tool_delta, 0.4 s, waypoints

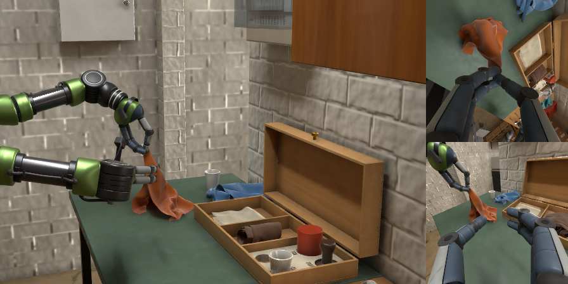R -177 380 1319, 40 21 89, 91 0 -41, 34, tips 0 -26 145, 12 25 147, -12 25 146. L -200 385 1577, 39 91 -13, 87 -41 -27, 0, tips 0 1 144, 12 -5 147, -12 -2 145. Base. Camera 586, 0 23 97, 100 0 0

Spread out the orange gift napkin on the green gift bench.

R500500500500500500501t500500500i500500500m500500500 L508535454486502497501t500479487i500520490m500516491 B500500500
